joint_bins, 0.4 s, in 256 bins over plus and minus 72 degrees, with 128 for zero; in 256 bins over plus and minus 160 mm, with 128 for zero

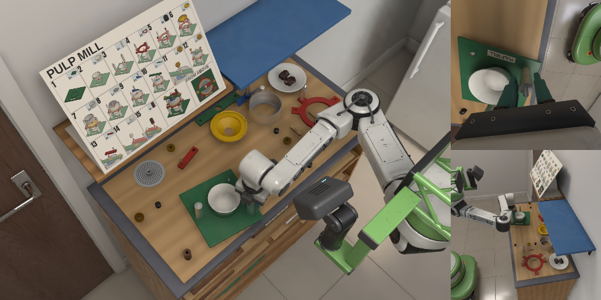R joints 38 86 -99 131 81 -85 -12, 722 137 95, 0 0 -100, -96 -28 0, 34. Torso joints 399. Base. Camera 341 601 1359, 39 -36 -85, -68 -74 0

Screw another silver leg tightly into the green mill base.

127 132 126 128 130 132 46 92 127 128 128 128
